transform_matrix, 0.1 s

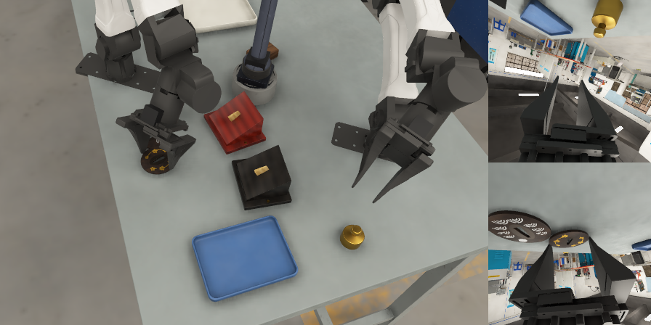R 262 -119 816, 58 -15 -80, 23 97 -2, 65. L 282 263 931, 86 -36 -37, 33 93 -15, 38. Camera 732 135 1524, -58 -10 -80, -29 95 9
right matrix: -0.784 0.229 0.576 0.262 0.171 0.973 -0.154 -0.119 -0.596 -0.022 -0.803 0.816; gripper: 0.065
left matrix: -0.398 0.332 0.855 0.282 -0.005 0.932 -0.364 0.263 -0.917 -0.149 -0.369 0.931; gripper: 0.038

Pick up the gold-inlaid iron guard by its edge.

right matrix: -0.775 0.169 0.609 0.263 0.131 0.986 -0.107 -0.115 -0.618 -0.003 -0.786 0.841; gripper: 0.055
left matrix: -0.445 0.373 0.814 0.285 -0.035 0.901 -0.432 0.242 -0.895 -0.220 -0.388 0.940
